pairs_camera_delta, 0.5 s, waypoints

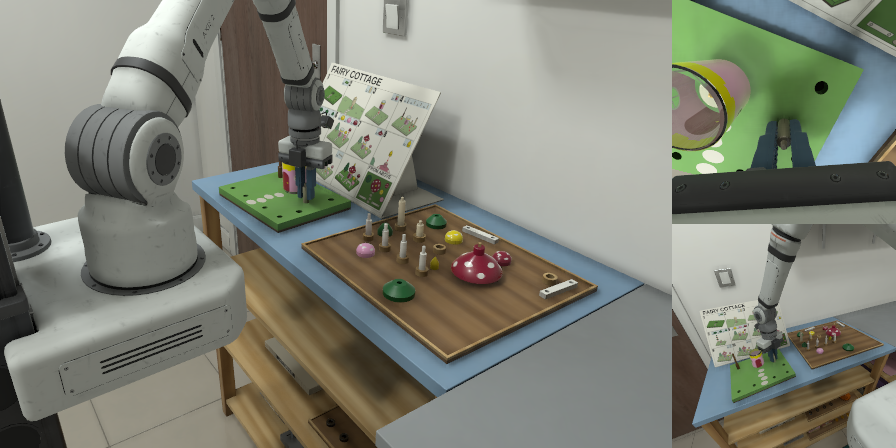R -68 -70 1274, -1 90 44, 89 21 -40, 13. Base. Camera 1342, 1 -90 -44

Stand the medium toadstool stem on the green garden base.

position x=+0 y=+6 z=+3 rotation rx=+0.1 ry=+0.0 rz=+0.0 grip=+15 | base forward=+0 left=+0 turn_left=+0.0
